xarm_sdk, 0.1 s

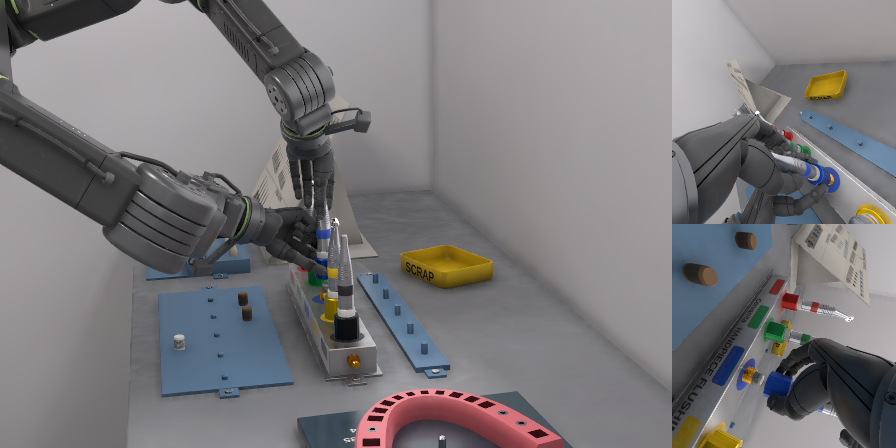R 535 10 85, 77 -33 -55, 40 92 1, 25, tips 12 20 104, 20 58 106, 6 58 105, -9 36 47, -18 35 42. L 538 9 169, 0 0 -100, -25 -97 0, 33, tips 13 -16 105, 18 -61 106, 3 -63 105, -10 -64 103, -23 -65 92. Base. Camera 329 -1433 514, 15 96 -25, 99 -16 -3
right.set_servo_cartesian([535.5, 9.8, 84.8, 178.8, 56.9, 155.5])
right.set_gripper_position(269)
right.move_thumb(12.3, 20.0, 104.1)
right.move_index(19.5, 58.3, 105.5)
right.move_middle(5.8, 57.9, 105.0)
right.move_ring(-8.8, 36.1, 46.8)
right.move_little(-18.4, 35.3, 42.5)
left.set_servo_cartesian([538.0, 8.8, 169.3, -179.9, 0.2, -14.6])
left.set_gripper_position(347)
left.move_thumb(12.8, -16.1, 105.0)
left.move_index(17.6, -60.7, 105.6)
left.move_middle(3.4, -62.5, 105.4)
left.move_ring(-10.5, -63.8, 102.5)
left.move_little(-23.3, -64.7, 91.9)
base.move(0.0, 0.0, 0.0)

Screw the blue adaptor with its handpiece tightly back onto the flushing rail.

right.set_servo_cartesian([535.3, 10.0, 85.2, 179.0, 56.9, 155.6])
right.set_gripper_position(110)
right.move_thumb(13.5, 41.8, 97.1)
right.move_index(18.2, 47.3, 102.8)
right.move_middle(5.1, 47.0, 101.3)
right.move_ring(-8.6, 35.9, 46.6)
right.move_little(-18.1, 35.3, 42.4)
left.set_servo_cartesian([537.8, 8.6, 165.1, -180.0, 0.2, -12.8])
left.set_gripper_position(286)
left.move_thumb(12.8, -19.6, 104.5)
left.move_index(17.6, -58.8, 105.7)
left.move_middle(3.4, -60.2, 105.4)
left.move_ring(-10.3, -61.5, 102.5)
left.move_little(-23.3, -62.4, 91.9)
base.move(0.0, 0.1, 0.0)
